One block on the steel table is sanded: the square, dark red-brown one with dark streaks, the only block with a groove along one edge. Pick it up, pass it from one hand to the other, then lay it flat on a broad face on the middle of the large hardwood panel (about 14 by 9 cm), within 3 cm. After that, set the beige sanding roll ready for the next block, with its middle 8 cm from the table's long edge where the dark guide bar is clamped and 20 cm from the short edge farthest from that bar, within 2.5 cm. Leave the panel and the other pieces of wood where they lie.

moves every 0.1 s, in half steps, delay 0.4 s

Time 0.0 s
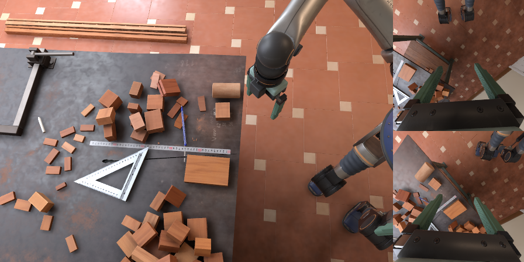C568 R525684336500600500562500421080e568631393 L581666247500600499562500421080e645618219

hold
R491498506499512503500 L493500505503494503500
R476494516497532508500 L481502512508484510500
R460490529492558512500 L465502521516472517500
R449488538487578516500 L452502530522460523500
R440484544482590518500 L442502537530452527500
R437484547479592517500 L435500542535448529500
R437484547476592514500 L433500542541446526500
R436484545471592514500 L431500543547446524500e507510484
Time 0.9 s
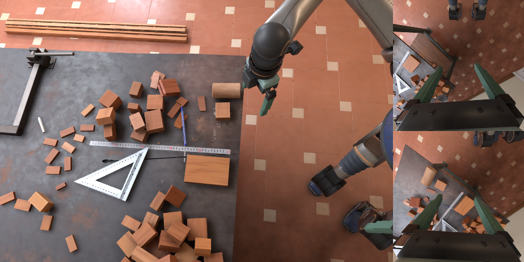C568 R519682341493600496535499406080e569632395 L575666251490599507573512432080e646618218

R436482545467592514500 L432498541550450521500
R437482547464590513500 L432496541553452519500
R437482547459588510500 L432498541556456516500
R437482547455586507500 L434496540560458514500
R437482547451584507500 L433496542562462514500
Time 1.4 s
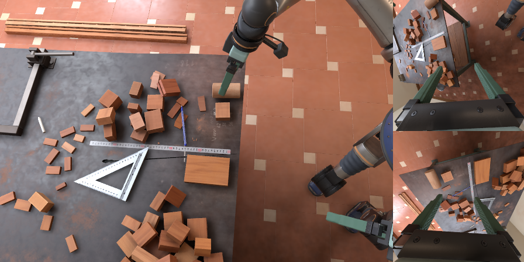C568 R502678353472595488453476415080e572638402 L557666262458586529587547485080e647621213

R438482545448582506500 L433494542564466513500
R438482545446578505500 L432494541567470510500
R437482547441578503500 L432494541570474508500
R439480546438574502500 L432494541568480507500
R437480547435574500500 L433494542568484507500
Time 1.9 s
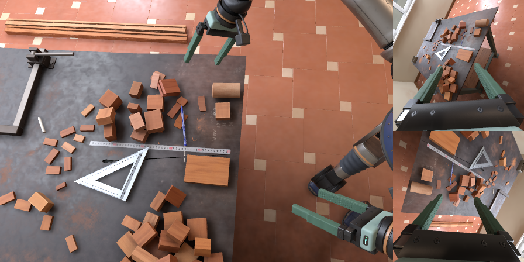C568 R485673366453586481414450490080e574645406 L540665274433557548574549545080e644627211

R440480544435566500500 L438496538556490505500
R445482540437560500500 L448498532542494502500
R455484532448546500500 L462500524525496503500
R467488524461534499500 L474500517
R482492514478518500500 L486500508
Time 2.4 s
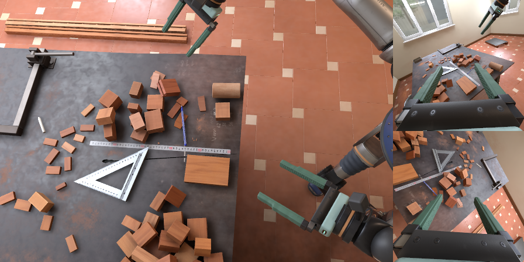C568 R468668379436572475437469571080e572650406 L522664286420519558560512579080e632642214

R491496506492508501500
L501500502
hold
hold
R500502500 L500502500
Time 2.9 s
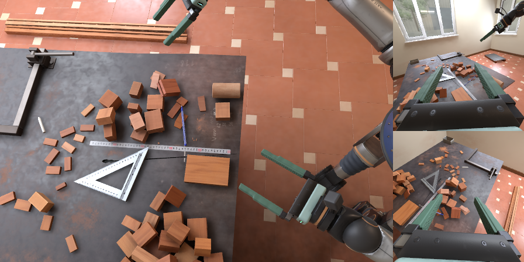C568 R459665385427563472464500593080e570651404 L514664290419509558558500581080e625656220

R500508500e497512499 L500510500e500512500
R500520500e497522499 L500520500e500522500
R500532500e500530500 L500530500e500530500
R500536500e500538500 L500536500e500536500
R502544499e500546500 L500544500e500544500
R502554499e499554503 L500554500e500552500
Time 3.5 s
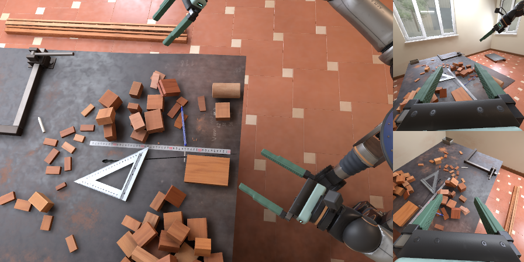C568 R459666385427563472465500594080e570652404 L514664291419509558558500581080e625657220

R500554500e499556503 L500554500e500552500
R500550500e498550501 L500548500e500548500
R500544500e500544500 L500544500e500546500
R500542500e500542500 L500542500e500542500
R500544500e500544500 L500544500e500542500
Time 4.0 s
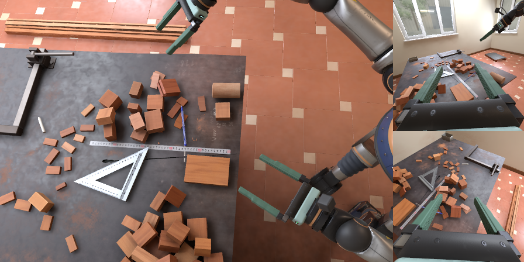C568 R459677385427563473465500594080e570663404 L514676291419509558558500581080e625668220

R500544500e500542500 L500544500e500542500
R502544499e500544500 L500544500e500544500
R500544500e500544500 L500546500e500546500
R500542500e499540498 L500540500e500542500
R500542500e499540498 L500540500e500542500
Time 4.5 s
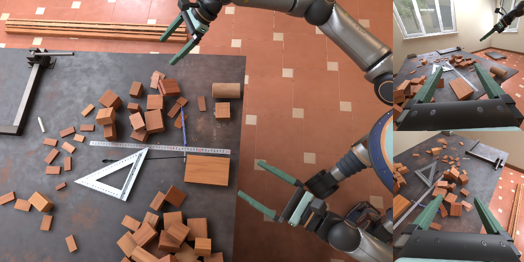C568 R459690385427563472465500594080e569676404 L514688291419509558558500581080e625680219

R500544500e500546500 L500546500e500546500
R500544500e500546500 L500546500e500544500
R500542500e500542500 L500542500e500542500
R500540500e500538500 L500538500e500540500
R500538500e500540500 L500540500e500540500
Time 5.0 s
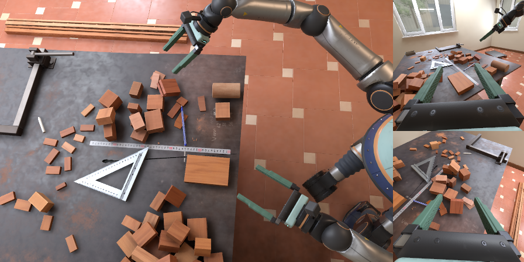C568 R459702385427563472465500594080e570688404 L514700291419509558558500581080e625692219

R500540500e500542500 L500542500e500540500
R500542500e500540500 L500540500e500540500
R500540500e500538500 L500538500e500540500
R502536499e500536500 L500538500e500538500
R500532500e499530498 L500532500e501532502
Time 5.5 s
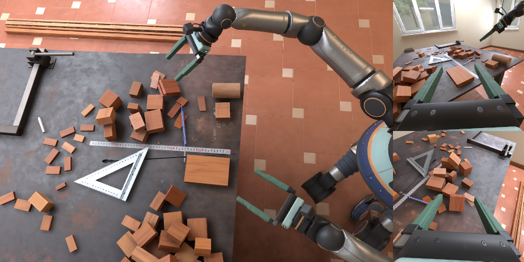C568 R459713385427563473465500594080e569699404 L514712290419509558558500581080e625704219

R500524500e501522497 L500522500e501526502
R500512500e499512498 L500512500e500514500
Le500504500
hold
hold
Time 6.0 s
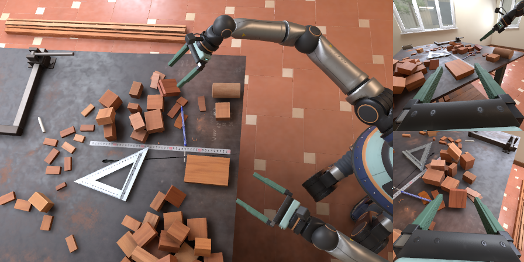C568 R459723385427563472465500594080e570710404 L514722290419509558558500581080e625714220

hold
R490512497
R479526491499500498500
R469534487
R463536485
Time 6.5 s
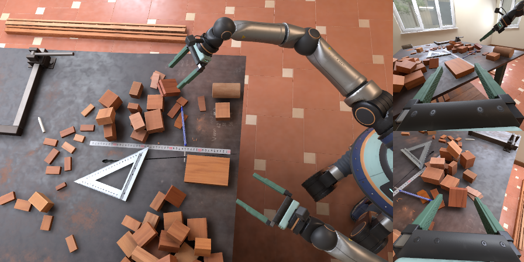C568 R459725385427563473465500594080e570711404 L514724291419509558558500581080e625716220

R464534487502498499500
R469528489
R479520491500500500500
R487514495
hold
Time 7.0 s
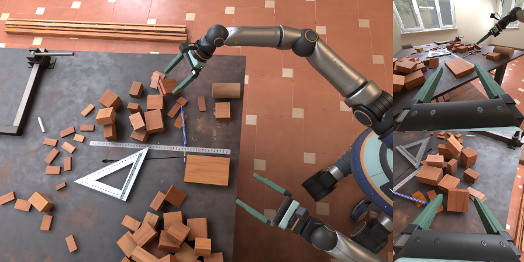C568 R453731383428563473465501594080e566707400 L514724290419509558558500581080e625716220

R497502499
hold
R500500500500500500460
R500500500500500500460
R500502500500500500460
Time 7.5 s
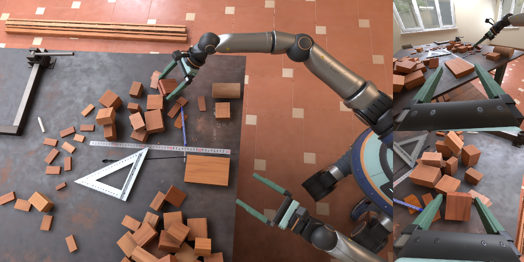C568 R448736381428564473465500594080e562706394 L514724290419509558558500581080e625716220

R498500501500500500460
R500500500500500500460
R500500500500500500490
R500500500500500500490
R500500500500500500490
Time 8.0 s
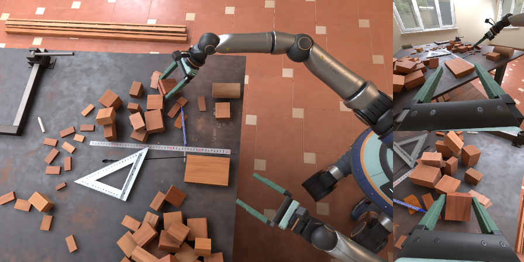C568 R448736381428564473465500594061e562706394 L514724290419509558558500581080e625716220

hold
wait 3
R505480502
R513458501499502498500
R531442481500508494500
R545442456499514487500 L500500500
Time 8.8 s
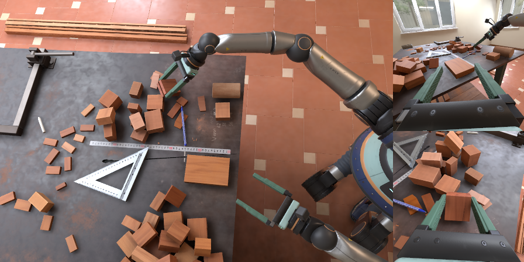C568 R448736381428564473465500594059e562706394 L514724290419509558558500581080e625716220

R552456436497522482500
R554476422495526478500
R556492415496530480500
R554498411496530480500
R554500409496532480500e503440449
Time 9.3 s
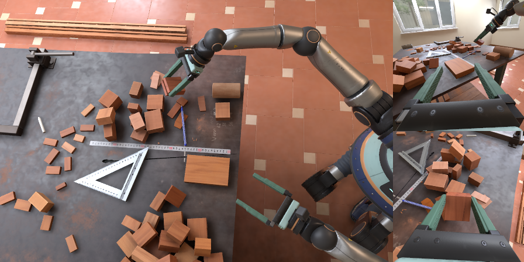C568 R455724375430568477472503596059e565700396 L514724291419509558558500581080e625716220

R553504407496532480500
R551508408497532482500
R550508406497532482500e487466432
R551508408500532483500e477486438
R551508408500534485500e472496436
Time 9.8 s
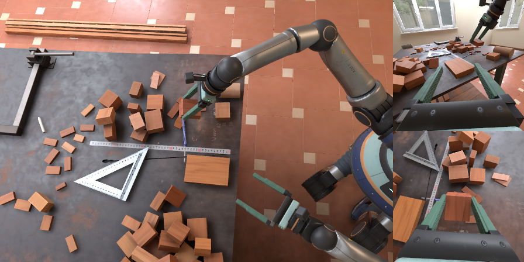C568 R469722351440580493501509600059e570682387 L514724291419509558558500581080e625716220

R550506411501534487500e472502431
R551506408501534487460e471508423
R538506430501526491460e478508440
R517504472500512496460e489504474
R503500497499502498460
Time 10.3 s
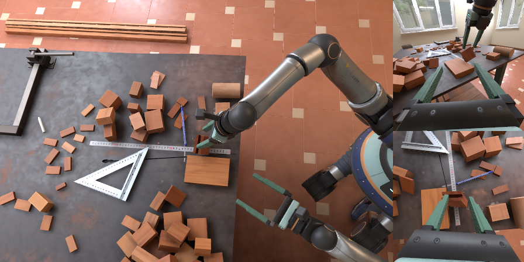C568 R483724326453588510532507594049e566674369 L514724291419509558558500581080e625716220

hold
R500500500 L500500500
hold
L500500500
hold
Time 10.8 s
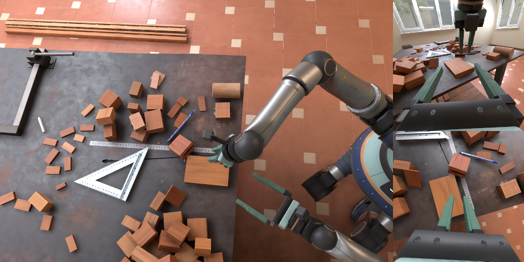C568 R490725315460590517546503589017e561676357 L514724290419509558558500581080e625716220

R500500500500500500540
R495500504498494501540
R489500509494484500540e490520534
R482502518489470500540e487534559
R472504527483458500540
